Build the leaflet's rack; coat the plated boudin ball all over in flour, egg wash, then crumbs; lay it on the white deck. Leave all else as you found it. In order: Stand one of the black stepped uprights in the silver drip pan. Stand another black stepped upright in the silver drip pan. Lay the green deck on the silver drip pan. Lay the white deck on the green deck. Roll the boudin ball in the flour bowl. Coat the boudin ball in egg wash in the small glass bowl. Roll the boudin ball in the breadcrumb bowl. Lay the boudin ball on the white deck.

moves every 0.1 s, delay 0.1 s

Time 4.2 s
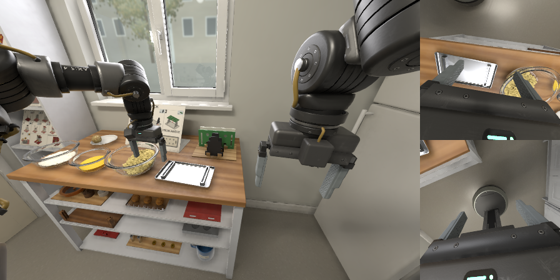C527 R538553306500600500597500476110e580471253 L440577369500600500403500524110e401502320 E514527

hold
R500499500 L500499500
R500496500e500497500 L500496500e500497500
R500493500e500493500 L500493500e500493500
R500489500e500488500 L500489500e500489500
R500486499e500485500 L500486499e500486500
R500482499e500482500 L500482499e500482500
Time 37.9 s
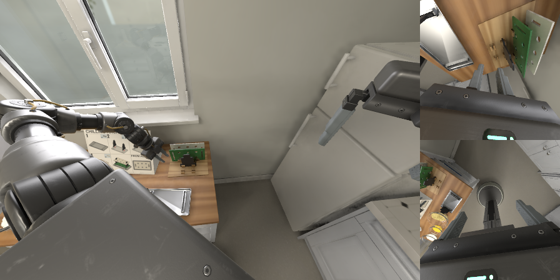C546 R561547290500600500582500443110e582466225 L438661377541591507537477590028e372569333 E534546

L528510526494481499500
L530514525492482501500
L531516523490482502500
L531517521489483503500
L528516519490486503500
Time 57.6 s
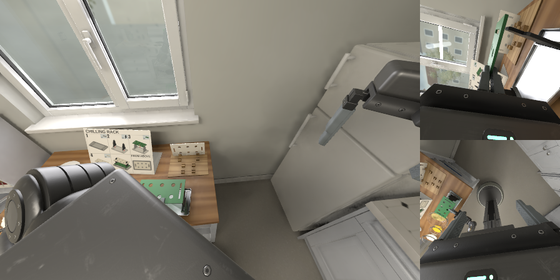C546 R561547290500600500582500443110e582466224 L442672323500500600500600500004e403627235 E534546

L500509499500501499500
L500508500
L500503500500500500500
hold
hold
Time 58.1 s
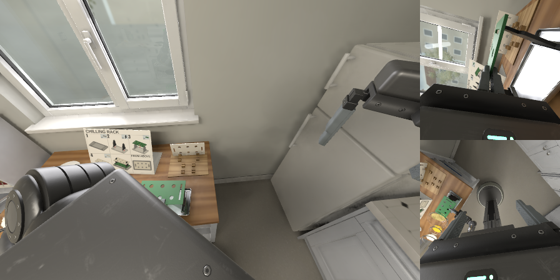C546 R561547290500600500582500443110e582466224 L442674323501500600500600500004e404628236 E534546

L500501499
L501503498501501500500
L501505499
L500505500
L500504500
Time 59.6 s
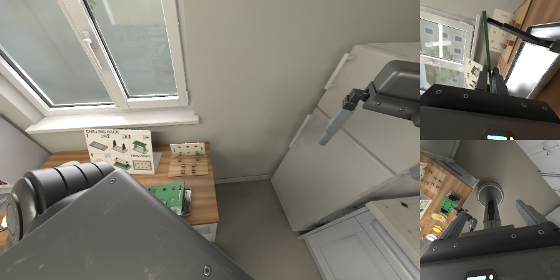C546 R561547290500600500582500443110e582466225 L441684323500499600502600501012e411632237 E534546

L504533500484501502500
L505526501487502502500
L506521499e497502507
L507516498
L507512499
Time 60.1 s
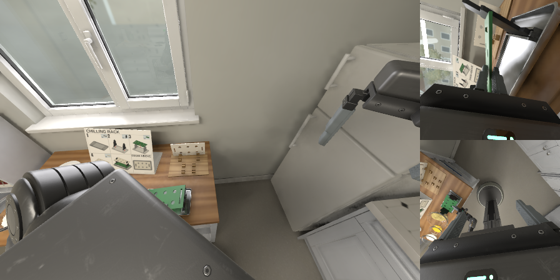C546 R561547290500600500582500443110e582466226 L440694324499510600501599490011e413634239 E534546

hold
hold
hold
L506507499496502499500
L506504500498502496500
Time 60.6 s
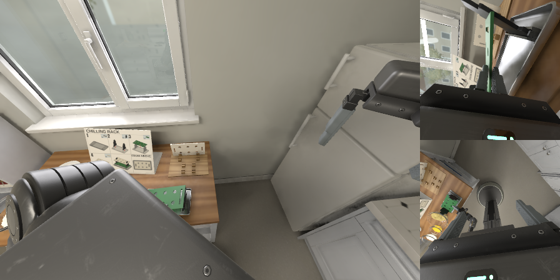C546 R561547290500600500582500443110e583466225 L441694323499511599502599489010e413634239 E534546

L505502500499502494500
L504499500500502494500
L504497500501501495500
L503496500501501495500
L502495500501501495500
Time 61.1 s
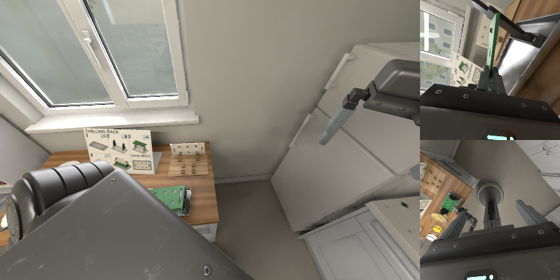C546 R561547290500600500582500443110e582466225 L441692323500507600513599494007e414634237 E534546

L502495500502501495500
L501495499503501495500
L501494499503501495500
L500493500503501495500
L500493500504501496500
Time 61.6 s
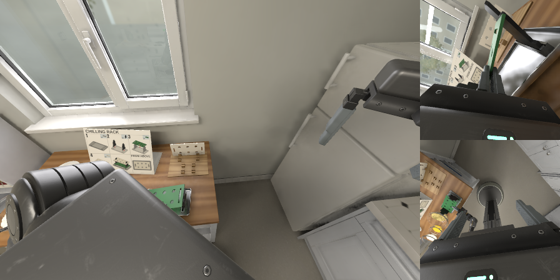C546 R561547290500600500582500443110e582466224 L440690323500503600525597497005e415633236 E534546

hold
hold
L500499500
hold
hold
L500495500
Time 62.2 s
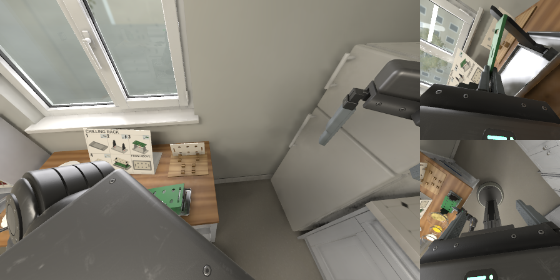C546 R561547290500600500582500443110e582466224 L440689323500500600528596500004e415633236 E534546

L500491500
L500488500
L500488500501501500500
L500488500
L500488500
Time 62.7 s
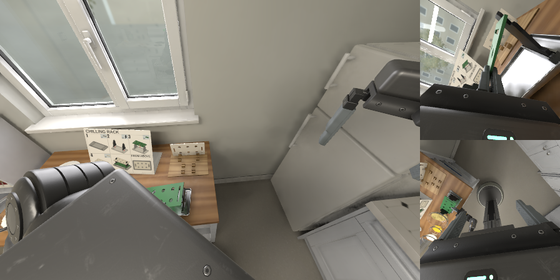C546 R561547290500600500582500443110e582466225 L440684323501500600527596500004e411631235 E534546

L500488500
L500489500
L501490500501500502500e493497502
L503491501501500505500
L505492501501500507500
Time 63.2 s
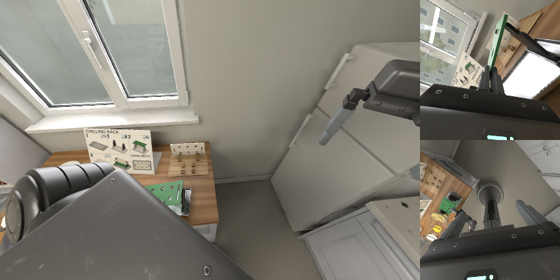C546 R561547290500600500582500443110e582466225 L440679323501500600527596500004e407629234 E534546

L505493501500500508500
L506494500500500508500
L507496500500500507500
L507497501500500507500
L506498501500500506500
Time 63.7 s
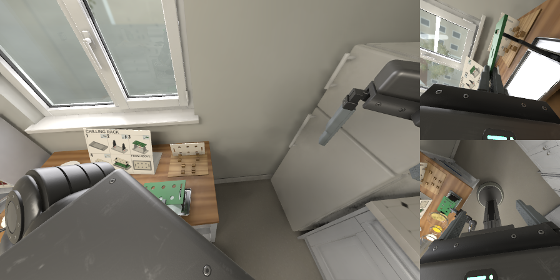C546 R561547290500600500582500443110e582466225 L443676323501500600513599500004e407629235 E534546

L504499501
hold
hold
hold
L498500499
L496500499501499501500
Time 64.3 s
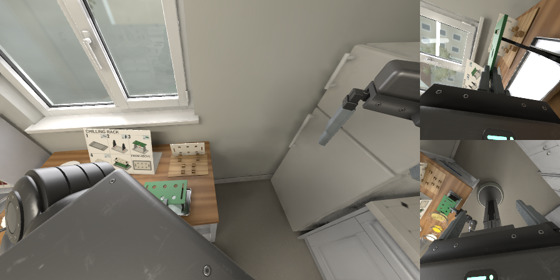C546 R561547290500600500582500443110e582466225 L444676324501500600509600500004e407629235 E534546

L495500499
L495500499
hold
L498500500500500500500
hold
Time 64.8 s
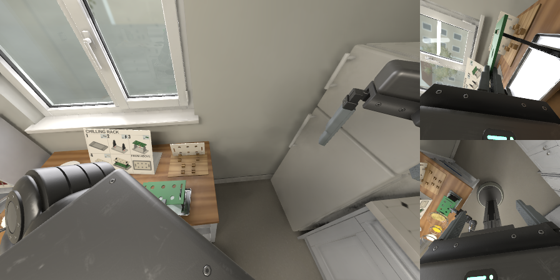C546 R561547290500600500582500443110e582466225 L442676323500500600508600500004e406629235 E534546

hold
hold
L500501500500500502500
L500503500500500503500
L500504500500500504500
L500504500501500504500
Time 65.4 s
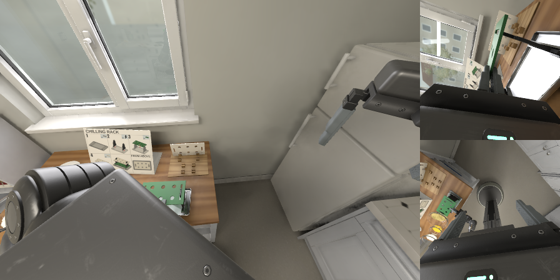C546 R561547290500600500582500443110e582466225 L442677323500500600506600500004e407629235 E534546

L500504500501500504500
L500504500500500504500
hold
hold
hold
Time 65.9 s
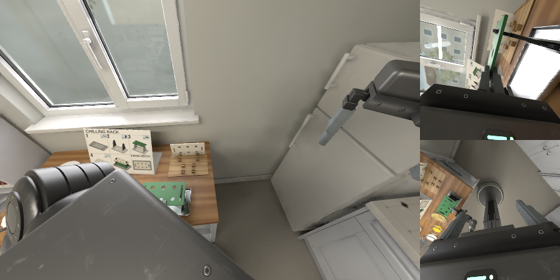C546 R561547290500600500582500443110e582466225 L442679323500500600500600500004e408630236 E534546

L500504499
L499508498
L499510498
L500511499
L500512499
L500514500499500501500
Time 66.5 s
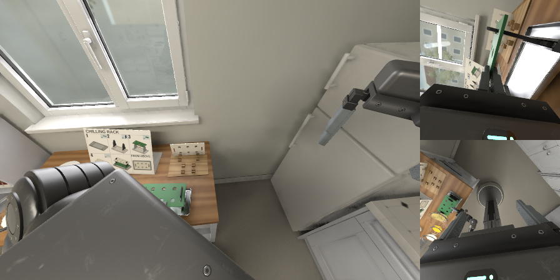C546 R561547290500600500582500443110e582466225 L442683323500500600500600500004e410631236 E534546

L500517500495500500500
L500520500491500500500
L500520500489500500500
L500519500490500500500e494500506
L500516500494500500500
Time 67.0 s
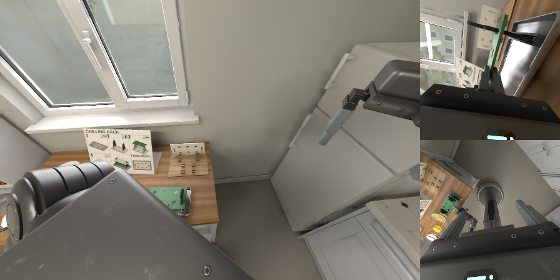C546 R561547290500600500582500443110e582466225 L442692323500510599500599490004e412632237 E534546

L500513500
L500508500
hold
hold
hold
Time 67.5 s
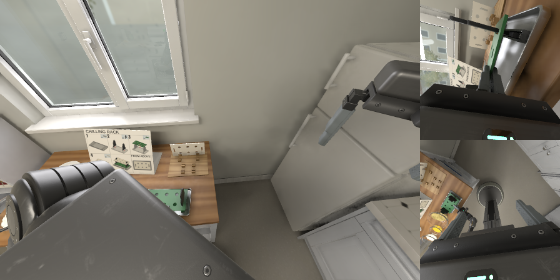C546 R561547290500600500582500443110e582466225 L442697323500515599500599485004e413634239 E534546

hold
L500501500499500500510
L500501500499500500508
hold
hold
L500500499
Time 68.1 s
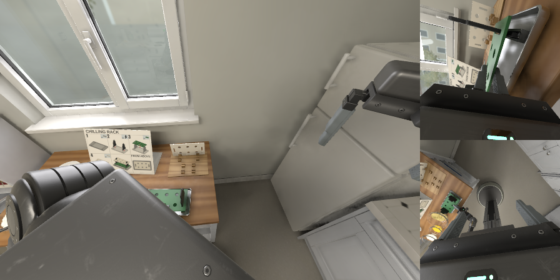C546 R561547290500600500582500443110e582466225 L442697323500515599500599485014e413634239 E534546

L500502497500500500504
L500503495500500500509
L500504495
L500504495500500500508
L500504495
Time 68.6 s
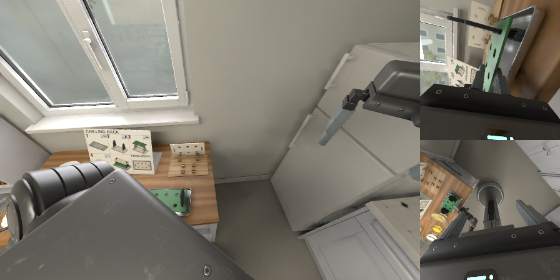C546 R561547290500600500582500443110e582466225 L442698321500516599500599484021e414634238 E534546

L500503496
hold
hold
hold
L500498489
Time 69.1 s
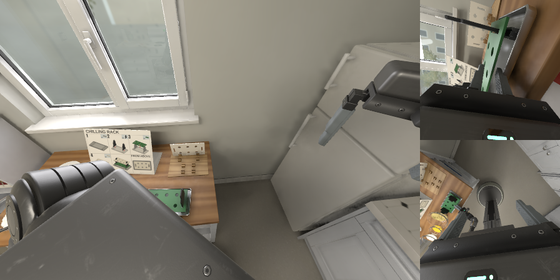C546 R561547290500600500582500443110e582466225 L442700320500515599500599485026e415634237 E534546

L500495478
L500488472498499501500
L499480477497498502500
L498470499494498503500
L497465524492497503500
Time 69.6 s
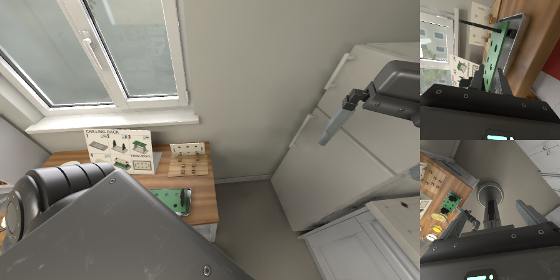C546 R561547290500600500582500443110e582466225 L442694310498519598499598481026e413630231 E534546

L498464540491497503500e468493517
L499468546491497503500e477500523
L501473548491498503500e486506526
L504476550490498502503e494511528
L506480552489498501500e501516533
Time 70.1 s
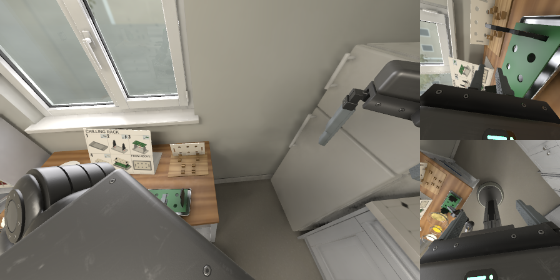C546 R561547290500600500582500443110e582466224 L442677334491536593495593464026e400628241 E534546

L507484552488498501500e508520538
L508487553488498500500e514523543
L509490554487498500500e519523547
L510492554487498499500e524522552
L511493553487498499500e527520556
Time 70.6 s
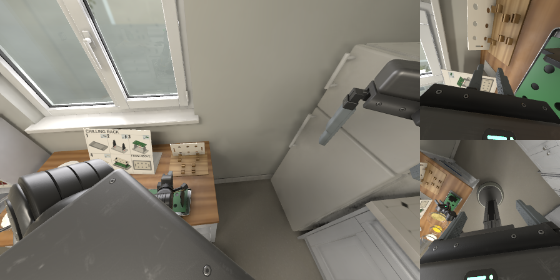C546 R561547290500600500582500443110e582466224 L445671358488553584495584446029e405637257 E534546

L511495552486498499500
L512496553486498499500
L512497553485499498500e531506565
L512497552484499498500e528499566
L512498552483498497500e532494565
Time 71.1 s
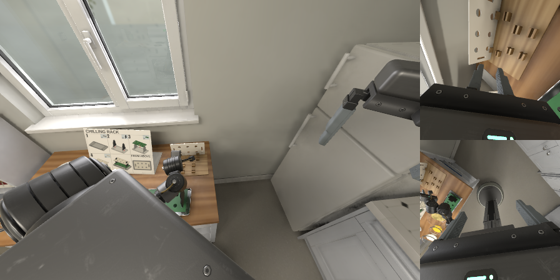C546 R561547290500600500582500443110e582466225 L451669385487572569498569428029e420644287 E534546

L514499551482498497500
L514500547481499497500
L513501541481499496500
L512503533481499496500
L512504526481500495500
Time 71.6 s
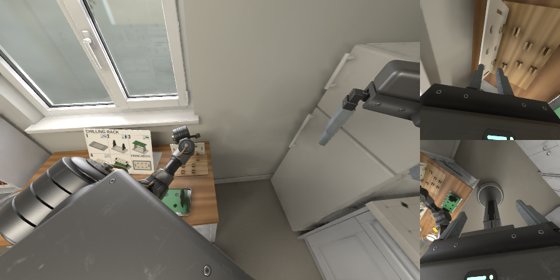C546 R561547290500600500582500443110e582466224 L458670410490592539504540408029e443637322 E534546

L511505520481500495500
L510506515481500495500
L509506513482500496500
L508505511484500496500
L507503508488500497500
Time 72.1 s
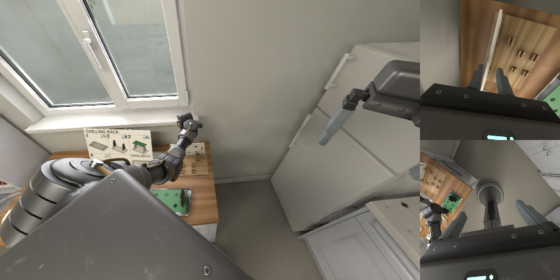C546 R561547290500600500582500443110e582466224 L463672417497599510506511401029e455626338 E534546

L505502506491500498500
hold
L500500501499500499500
hold
hold
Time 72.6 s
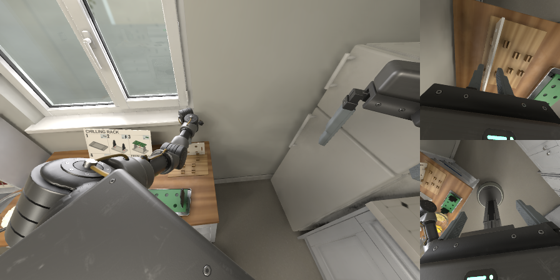C546 R561547290500600500582500443110e582466225 L465673419500600500506500400029e460617346 E534546

hold
L501506500
L501513500
L501518499501500500500
L501518499
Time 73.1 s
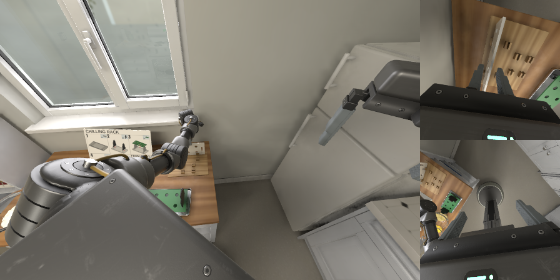C546 R561547290500600500582500443110e582466225 L465678419500600500506500400029e461617345 E534546

L500517500
L500514501
L500508500
hold
hold
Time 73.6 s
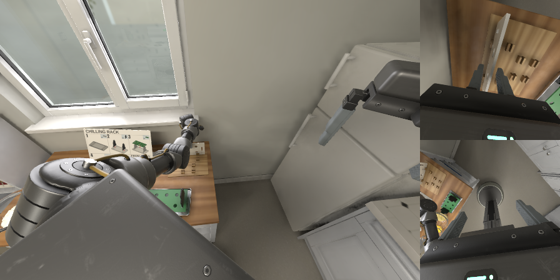C546 R561547290500600500582500443110e582466224 L465683419500600500506500400029e463617345 E534546

L500500500500500500471
hold
hold
hold
hold
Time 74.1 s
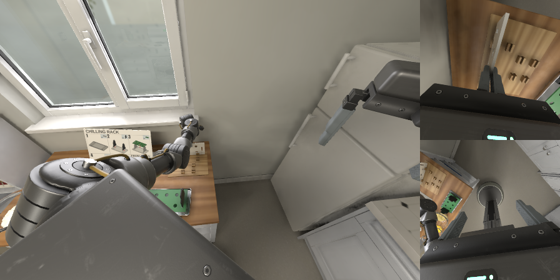C546 R561547290500600500582500443110e582466225 L465683419500600500506500400005e463617346 E534546

hold
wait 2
L499488500
L499476499501500500500
L500468496505499501500
L501469491510499502500
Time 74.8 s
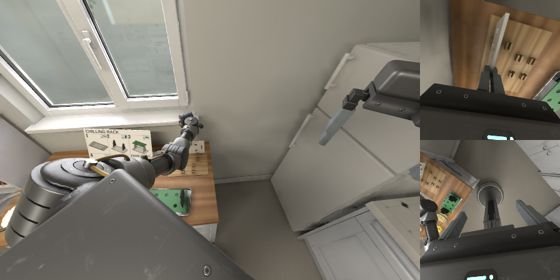C546 R561547290500600500582500443110e582466224 L465678419500600501506501400005e461618345 E534546

L502478485515498502500
L503488482518498502500
L503496480520498502500
L503500480520498503500
L502502479520497503500
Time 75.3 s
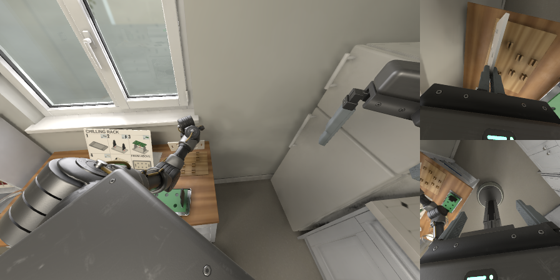C546 R561547290500600500582500443110e582466225 L466670412496595530509530405005e452632330 E534546

L501501477520497503500
L499499473521498502500
L497497468521499503500e477520448
L493495463521500503500e472516446
L491493458521501503500
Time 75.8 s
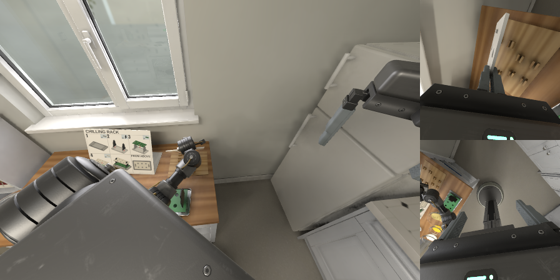C546 R561547290500600500582500443110e582466225 L465669398491578561510562422005e442643307 E534546

L489491453520502503500
L486489449519502504500e466502437
L484488446519502504500e461495438
L483487446518503504500
L483488446517503504500
